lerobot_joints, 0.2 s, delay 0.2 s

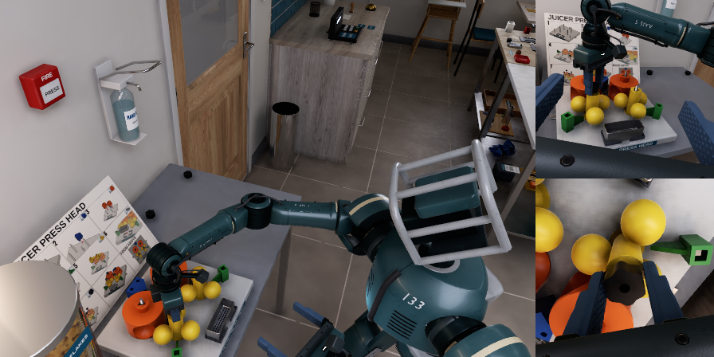R joints 92 27 -83 56 -94 99 -152, 602 -228 137, -2 -2 -100, -1 100 -2, 35. L joints 76 54 -70 138 35 -27 -130, 400 -3 302, 48 -87 -7, -87 -48 -7, 110. Torso joints 320. Base. Camera 630 425 1078, -30 -72 -62, -93 36 4
{"right_j1.pos": 91.7, "right_j2.pos": 26.7, "right_j3.pos": -82.7, "right_j4.pos": 55.6, "right_j5.pos": -93.6, "right_j6.pos": 99.0, "right_j7.pos": -151.8, "right_grip.pos": 32, "left_j1.pos": 76.1, "left_j2.pos": 53.7, "left_j3.pos": -70.0, "left_j4.pos": 138.2, "left_j5.pos": 35.5, "left_j6.pos": -27.2, "left_j7.pos": -130.3, "left_grip.pos": 100, "t1.pos": 320.0, "forward.pos": 0.0, "left.pos": 0.0, "turn_left.pos": 0.0}

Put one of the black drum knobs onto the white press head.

{"right_j1.pos": 91.4, "right_j2.pos": 26.1, "right_j3.pos": -82.2, "right_j4.pos": 55.3, "right_j5.pos": -94.7, "right_j6.pos": 99.3, "right_j7.pos": -96.4, "right_grip.pos": 0, "left_j1.pos": 76.1, "left_j2.pos": 53.7, "left_j3.pos": -70.0, "left_j4.pos": 138.1, "left_j5.pos": 35.6, "left_j6.pos": -27.1, "left_j7.pos": -130.4, "left_grip.pos": 100, "t1.pos": 319.9, "forward.pos": 0.1, "left.pos": -0.1, "turn_left.pos": 0.0}
